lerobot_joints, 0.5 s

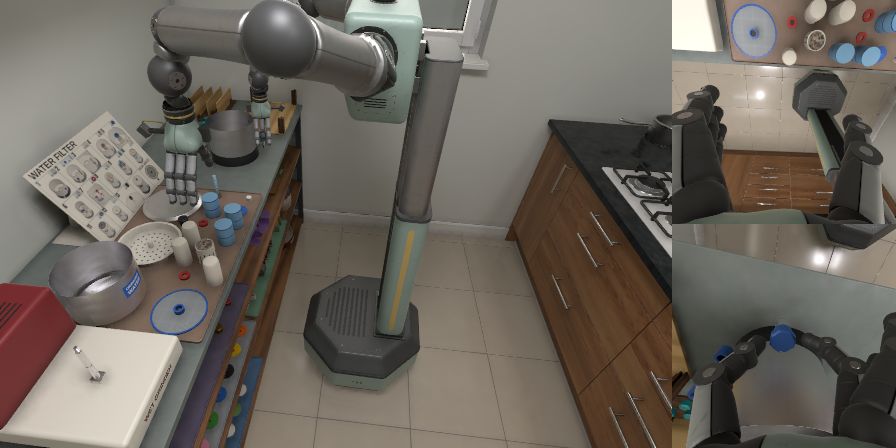R joints 89 50 -123 93 -55 -2 27, 505 -335 943, 1 2 -100, -28 96 2, 38, tips 0 -29 145, 23 99 132, 0 27 147, -23 98 133. L joints 149 63 -146 118 -79 20 -136, 435 400 1221, 0 0 -100, 0 -100 0, 126, tips 0 76 145, 23 -74 147, 0 -74 147, -23 -74 147. Torso joints 920. Base. Camera 48 1078 1723, 7 -75 -66, -99 -12 3
{"right_j1.pos": 89.1, "right_j2.pos": 49.8, "right_j3.pos": -123.5, "right_j4.pos": 93.5, "right_j5.pos": -54.7, "right_j6.pos": -2.2, "right_j7.pos": 26.6, "right_grip.pos": 30, "right_thumb_x.pos": 0.0, "right_thumb_y.pos": -29.1, "right_thumb_z.pos": 145.1, "right_index_x.pos": 23.0, "right_index_y.pos": 98.6, "right_index_z.pos": 132.1, "right_middle_x.pos": 0.0, "right_middle_y.pos": 27.0, "right_middle_z.pos": 146.8, "right_ring_x.pos": -23.0, "right_ring_y.pos": 98.0, "right_ring_z.pos": 133.3, "left_j1.pos": 148.5, "left_j2.pos": 63.4, "left_j3.pos": -145.7, "left_j4.pos": 117.5, "left_j5.pos": -79.1, "left_j6.pos": 19.8, "left_j7.pos": -135.9, "left_grip.pos": 100, "left_thumb_x.pos": 0.0, "left_thumb_y.pos": 75.7, "left_thumb_z.pos": 144.9, "left_index_x.pos": 23.0, "left_index_y.pos": -74.0, "left_index_z.pos": 146.6, "left_middle_x.pos": 0.0, "left_middle_y.pos": -74.0, "left_middle_z.pos": 146.6, "left_ring_x.pos": -23.0, "left_ring_y.pos": -74.0, "left_ring_z.pos": 146.6, "t1.pos": 920.1, "forward.pos": 0.0, "left.pos": 0.0, "turn_left.pos": 0.0}

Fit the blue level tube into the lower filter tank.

{"right_j1.pos": 96.1, "right_j2.pos": 51.4, "right_j3.pos": -119.8, "right_j4.pos": 100.5, "right_j5.pos": -62.8, "right_j6.pos": -1.0, "right_j7.pos": 30.0, "right_grip.pos": 22, "right_thumb_x.pos": 0.0, "right_thumb_y.pos": -24.4, "right_thumb_z.pos": 145.0, "right_index_x.pos": 23.0, "right_index_y.pos": 103.0, "right_index_z.pos": 129.0, "right_middle_x.pos": 0.0, "right_middle_y.pos": 22.5, "right_middle_z.pos": 146.8, "right_ring_x.pos": -23.0, "right_ring_y.pos": 102.6, "right_ring_z.pos": 128.9, "left_j1.pos": 148.5, "left_j2.pos": 63.4, "left_j3.pos": -145.7, "left_j4.pos": 117.5, "left_j5.pos": -79.1, "left_j6.pos": 19.8, "left_j7.pos": -135.9, "left_grip.pos": 100, "left_thumb_x.pos": 0.0, "left_thumb_y.pos": 75.7, "left_thumb_z.pos": 144.9, "left_index_x.pos": 23.0, "left_index_y.pos": -74.0, "left_index_z.pos": 146.6, "left_middle_x.pos": 0.0, "left_middle_y.pos": -74.0, "left_middle_z.pos": 146.6, "left_ring_x.pos": -23.0, "left_ring_y.pos": -74.0, "left_ring_z.pos": 146.6, "t1.pos": 920.1, "forward.pos": 0.0, "left.pos": 0.0, "turn_left.pos": 0.0}
